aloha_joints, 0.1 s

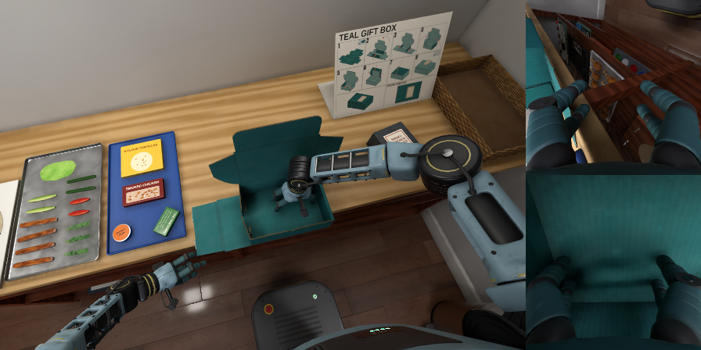R joints 83 12 -121 77 -89 57 158, 466 -45 875, 0 0 -100, 2 100 0, 109, tips 18 -63 131, 19 63 131, -19 62 131, -19 -63 131. L joints 47 71 -110 78 2 42 36, 350 317 815, 26 -74 -61, -20 58 -79, 68, tips 19 42 131, 19 -42 131, -19 -42 131, -19 42 131. Torso joints 818. Base. Camera 215 104 1681, 41 -8 -91, -23 -97 -2
[0.825, 1.231, -1.923, 1.362, 0.040, 0.731, 0.631, 0.60, 0.019, 0.042, 0.131, 0.019, -0.042, 0.131, -0.019, -0.042, 0.131, -0.019, 0.042, 0.131, 1.457, 0.211, -2.113, 1.349, -1.561, 0.994, 2.754, 0.98, 0.018, -0.063, 0.131, 0.019, 0.063, 0.131, -0.019, 0.062, 0.131, -0.019, -0.063, 0.131, 0.818, 0.000, 0.000, 0.000]

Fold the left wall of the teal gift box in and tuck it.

[0.892, 1.312, -1.937, 1.489, -0.035, 0.688, 0.706, 0.61, 0.019, 0.042, 0.131, 0.019, -0.042, 0.131, -0.019, -0.042, 0.131, -0.019, 0.042, 0.131, 1.441, 0.207, -2.117, 1.332, -1.561, 0.983, 2.746, 0.84, 0.018, -0.060, 0.132, 0.019, 0.061, 0.132, -0.019, 0.062, 0.131, -0.019, -0.060, 0.132, 0.817, 0.000, 0.000, 0.000]
